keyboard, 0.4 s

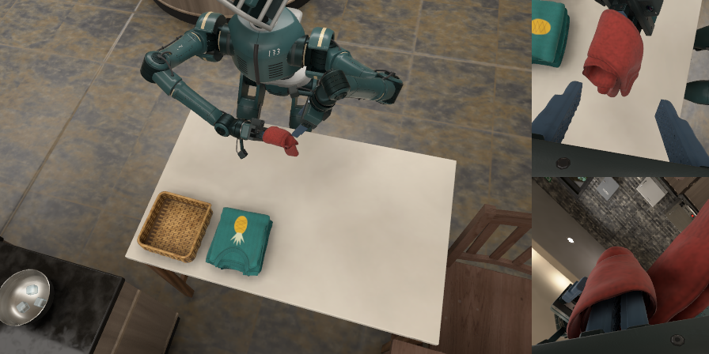R -39 1093 701, 90 -13 -41, 33 82 46, 4. L 19 1020 710, -45 89 8, 28 6 96, 72. Base. Camera 1407, -7 88 46, 100 8 0

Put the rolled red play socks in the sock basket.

R> d6 f5 w13 i15 q1 l6 x2 L> d5 f1 w18 l1
